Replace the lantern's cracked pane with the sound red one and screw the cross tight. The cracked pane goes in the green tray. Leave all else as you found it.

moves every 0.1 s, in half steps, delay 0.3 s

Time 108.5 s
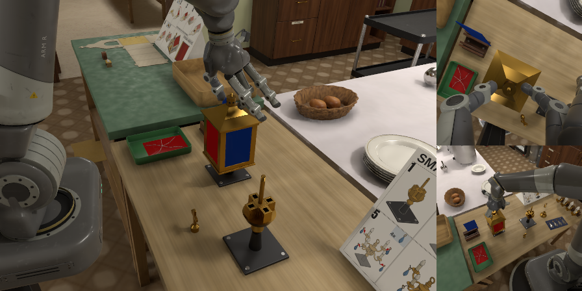C534 R510609467517597519575500434047t500464675i530624657m500534678r470625657e438506384

Re519504485
Re517504484
Re518504487
Re519506485
Re519506485
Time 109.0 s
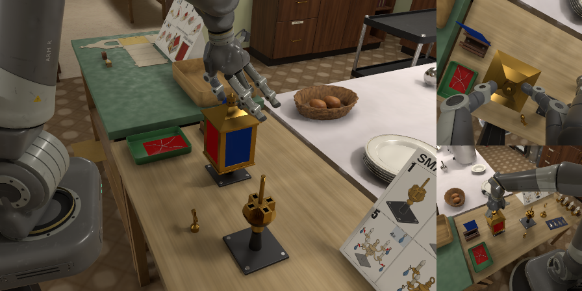C534 R510609467517597519576500434047t500464675i530624657m500534678r470625657e442507381

Re521506483
Re524508482
Re526510481
Re528510481
Re531512480
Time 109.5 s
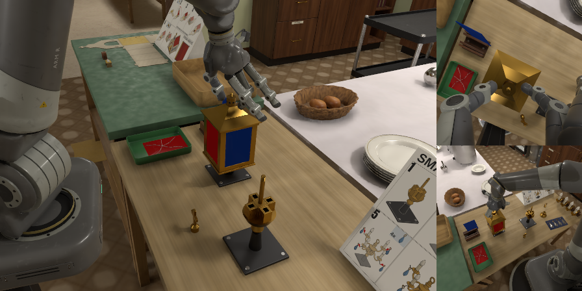C534 R510609467517597519575500434047t500464675i530624657m500534678r470625657e447508376

Re531514480
R500494500e524512482
R500476500e505502489
R497456495498496499500e486494492
R491442481496486499500e474490482
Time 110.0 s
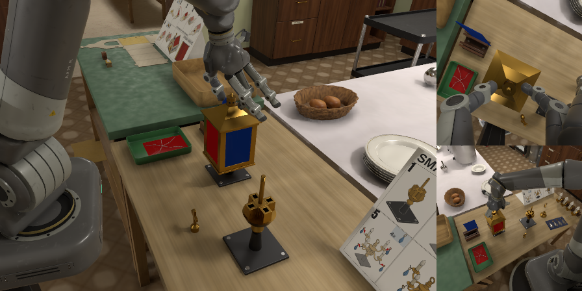C534 R510609467517597519576500435047t500464675i530624657m500534678r470625657e455511371

R487446465494474498500e477494464
R482470447490460497500e503508440
R479492436489452495500e517518426
R476500424487446494500e511520418
R467502413485434496500e507526412
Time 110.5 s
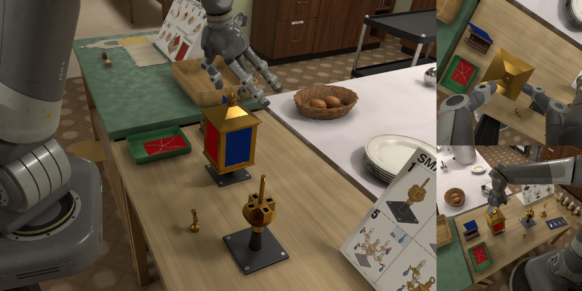C534 R508598463516597519582497443047t500464675i530624657m500534678r470625657e451510365

R463502406483426495500e504534406
R464502400483424495500
R464502400484426497500
R464502402484426497500
R466508407484424497500
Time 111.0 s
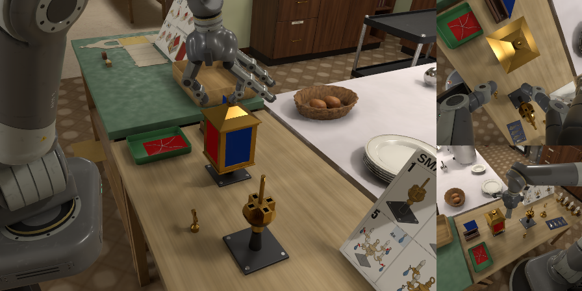C534 R500597441513598515599487497047t500464675i530624657m500534678r470625657e453517340

R469518414484424499500
R474536430485424500500e489532453
R482564455487426501500e503526474
R490588476487428502500
R498600493489432501500
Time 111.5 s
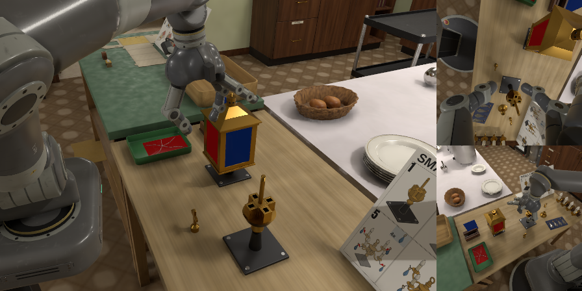C534 R491598415509599510575487565047t500464675i530624657m500534678r470625657e450530316

R500602500491436502500
R498602499493438502500
R500598500494440500500
R500592500496444501500
R498576501498452501500e544526513
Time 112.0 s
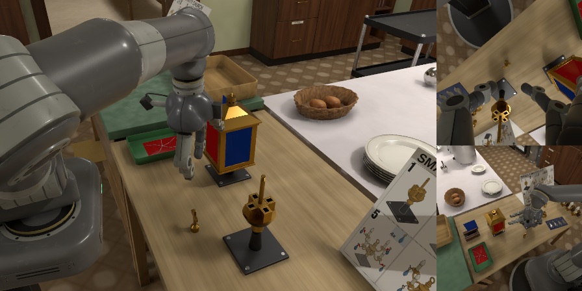C534 R488622409503600504517496598047t500464675i530624657m500534678r470625657e458537313

R499552502498466499500e533522507
R500530500500480500500e517512505
R498512499500492500500
hold
hold
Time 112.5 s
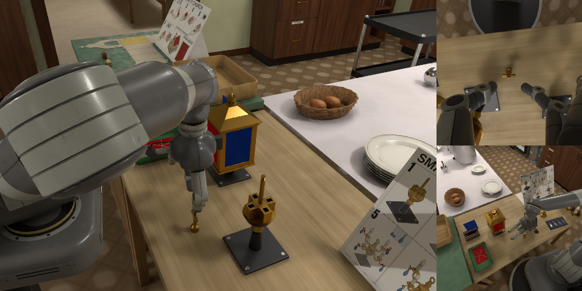C534 R488644409500600500469500595047t500464675i530624657m500534678r470625657e470543317

hold
hold
R500518500
R500538500
R499550502
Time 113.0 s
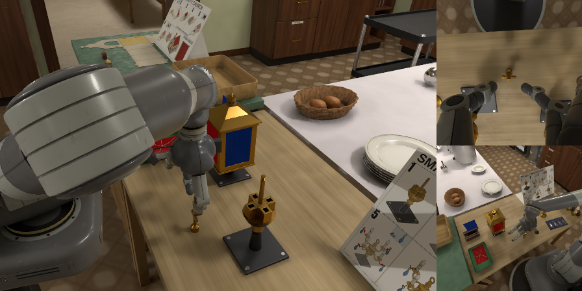C534 R488646409500600500466500594047t500464675i530624657m500534678r470625657e471543317

R500556500
R500558500e531526509
R500552500
R500540500
R498526499
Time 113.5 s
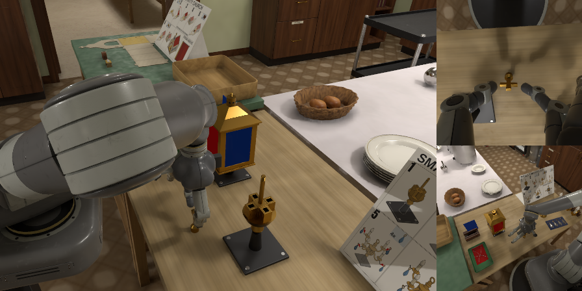C534 R488658409500600500466500594047t500464675i530624657m500534678r470625657e476546320

R498520499
R500518500
hold
R500502500
hold
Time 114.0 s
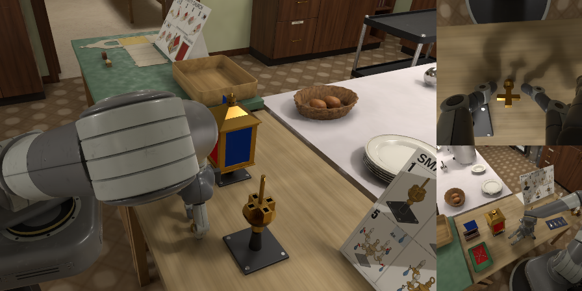C534 R488667409500600500466500594047t500464675i530624657m500534678r470625657e482551322

hold
Rt500504500m500496500
hold
Rm500496500
Rt500504500m500496500
Rm500496500
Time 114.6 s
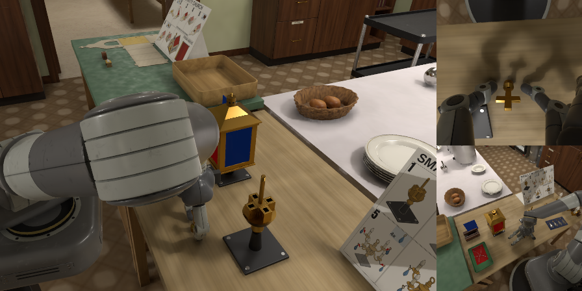C534 R488668409500600500466500594044t500465675i530624657m500532678r470625657e482551322

Rt500504500m500496500
Rt500504501m500496501
Rm500496501
Rt500504500m500495500
Rt500505500m500494500
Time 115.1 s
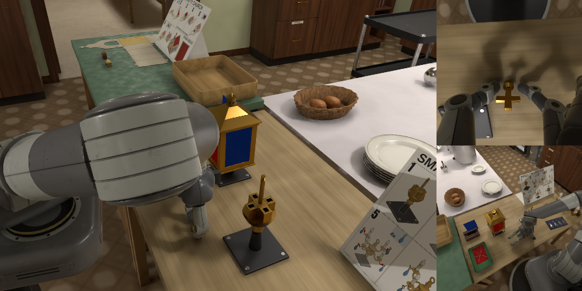C534 R488668409500600500466500594033t500470675i530624657m500526678r470625657e482551322

Rt500505500m500494500
Rt500505500m500494500
Rt500501500m500498499
Rt500506498i500497503m500489496r500498501
Rt500512496i500493506m500481492r500495505
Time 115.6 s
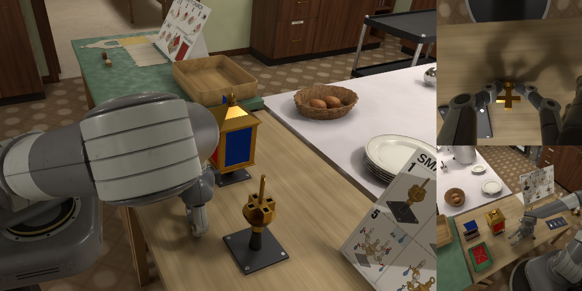C534 R488668409500600500466500594022t500476676i530624657m500520679r470625657e482551322

Rt500515494i500493506m500476490r500493506
R500490500i500492506r500492506
R500472500t500516494i500492506m500477490r500492506
R500448500500496500500i500492506r500492506e473482484
R500426500500490500500i500492505r500492505e464474481
R500408500500482500500i500492505r500492505e452466480
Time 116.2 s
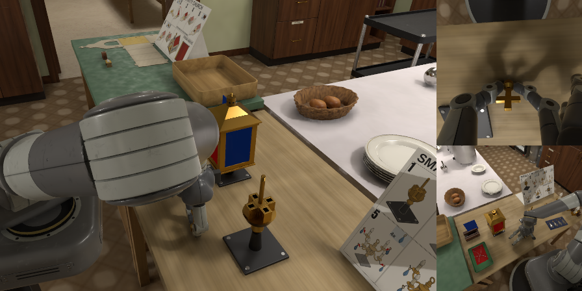C534 R488667409500600500466500594018t500477676i530617663m500518678r470617663e482551322

R500390500500476500500i500492505r500492505e445464480
R500378500499476502500i500492505r500492505e445468480
R500374500499476502500e452472486
R501376502499474502500e460474495
R502376507499472502500e470474504
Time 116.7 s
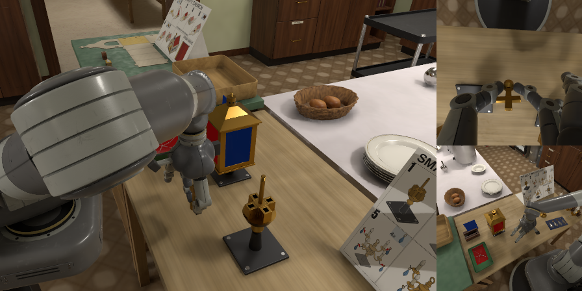C534 R488645409501600500454500589018t500477676i530605672m500518678r470605671e470543317

R507380519498470501500e484470520
R512390537498466501500
R520406560498464501500
R527426579499462502500
R534450593500462500500
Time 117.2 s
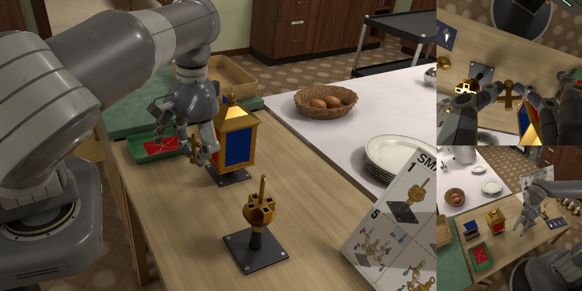C534 R489611410501600501433500574018t500477676i530599675m500518678r470599675e460536316

R536472598501466498500
R536486600501468498500
R538494600501470498500e550496595
R538498600501472498500e550506594
R536500598502470499500
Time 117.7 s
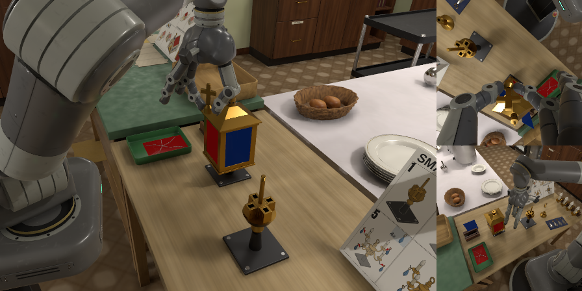C534 R497593432500600500412500547018t500477676i530599675m500518678r470599675e468527337

R534502593502472499500
R530502584502476499500
R524506561502482499500
R513514533502490499500
R507518512
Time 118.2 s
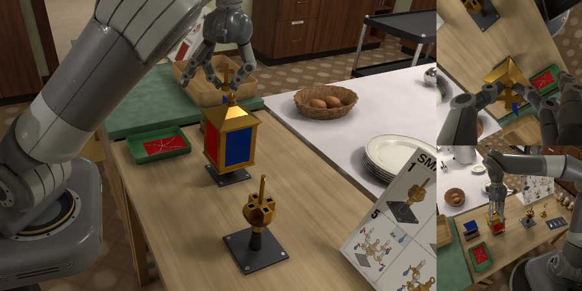C534 R506592458499600499402499521018t500477676i530599675m500518678r470599675e480528364

R503516503
R500514500501500498500
R499514498e508510494
R501512498
hold
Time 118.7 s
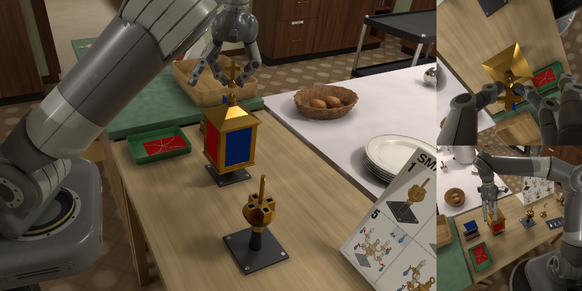C534 R510596468499600500401499512018t500477676i530599675m500518678r470599675e484531372

hold
hold
R500502500
R500506500
R500506500
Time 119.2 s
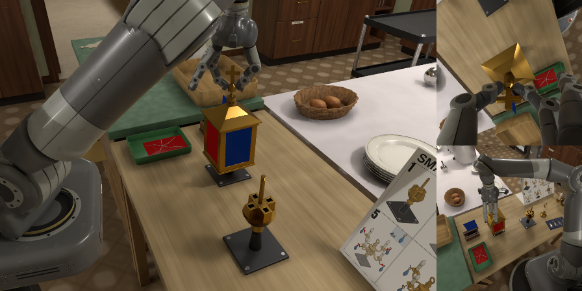C534 R510598467500600500401500512018t500477676i530599675m500518678r470599675e485532372

R500506500
R498506499
hold
R498502499
hold
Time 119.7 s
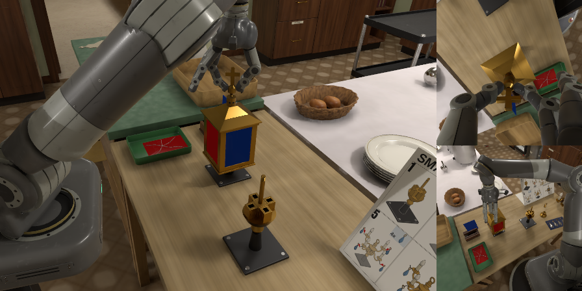C534 R510599468500600500401500512018t500477676i530599675m500518678r470599675e486533372

R500502500
R500502500
R500502500
R500502500
hold
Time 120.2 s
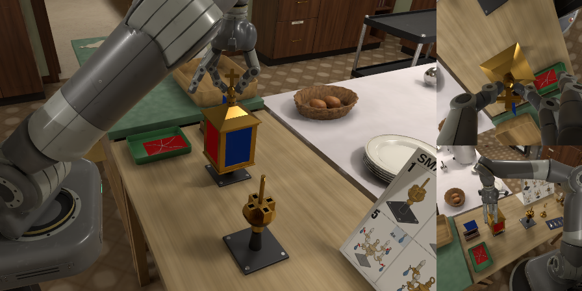C534 R510600468500600500401500512018t500477676i530599675m500518678r470599675e486533372

hold
hold
R500504500
R500506500500504500500
R500504500500532500500
R500502500500566500500
